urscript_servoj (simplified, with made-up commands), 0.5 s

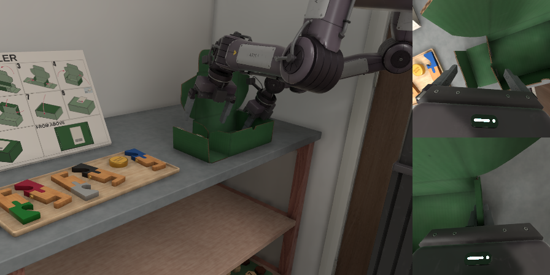R joints -1 11 -31 80 9 -51 26, 479 -124 22, 44 -1 -90, -2 -100 0, 9. L joints -3 16 -21 100 -22 -73 21, 456 139 112, 31 -1 -95, -41 -91 -12, 110. Torso joints 924. Base. Camera -249 976 422, 60 -73 -32, -75 -66 8
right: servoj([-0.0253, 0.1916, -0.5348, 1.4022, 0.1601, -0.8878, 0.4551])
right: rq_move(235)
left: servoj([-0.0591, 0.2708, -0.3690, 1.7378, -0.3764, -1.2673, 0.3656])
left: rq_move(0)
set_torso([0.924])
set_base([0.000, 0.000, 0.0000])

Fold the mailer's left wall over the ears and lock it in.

right: servoj([-0.0282, 0.1939, -0.5491, 1.3870, 0.1780, -0.8625, 0.4569])
right: rq_move(255)
left: servoj([-0.0965, 0.0991, -0.1913, 1.7084, -0.3037, -1.3367, 0.4879])
set_base([0.000, 0.000, -0.0001])
